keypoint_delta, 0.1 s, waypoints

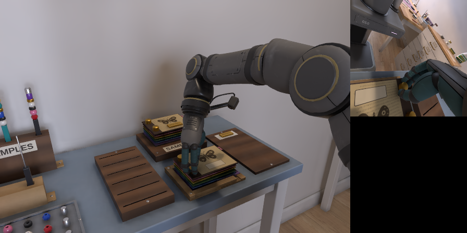R 34 340 496, 0 100 0, -36 0 -93, 14, tips 13 25 104, 20 51 105, 5 51 105. Base. Camera 399, -1 40 92, 100 2 0

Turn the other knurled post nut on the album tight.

R500500500498501496503501504t500504499i499497499m500497499 B500500500
